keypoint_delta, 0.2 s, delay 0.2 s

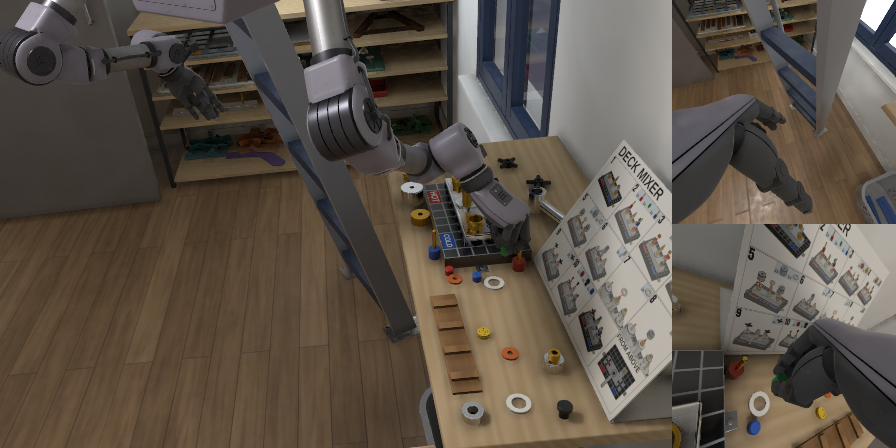R 257 772 1035, 0 100 1, 81 1 -58, 7, tips 15 32 124, 21 54 126, 5 56 125, -11 40 61, -27 38 55. L -363 649 1503, 48 84 -25, 9 -32 -94, 96, tips 15 12 123, 26 -105 124, 5 -106 125, -16 -106 122, -40 -102 103. Base. Camera 867, -5 56 83, 100 10 0

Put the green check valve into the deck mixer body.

R517483595506499496494499505t502514496i499491497m500494497r500501497l500501498 L500500500 B500500500
